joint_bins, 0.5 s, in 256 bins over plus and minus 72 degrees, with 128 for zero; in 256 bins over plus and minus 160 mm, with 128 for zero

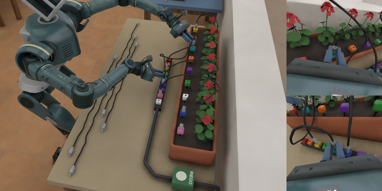R joints 87 30 -97 100 -153 45 72, 605 -2 71, 78 42 -46, 47 -88 0, 13. L joints 100 41 -102 71 -83 25 2, 729 200 157, 78 -42 -46, -47 -88 0, 13. Torso joints 251. Base. Camera 735 -1097 1000, -15 70 -70, 98 21 0

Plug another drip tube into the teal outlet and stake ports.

126 128 128 127 126 127 128 0 127 127 128 127 129 128 127 1 128 128 128 128
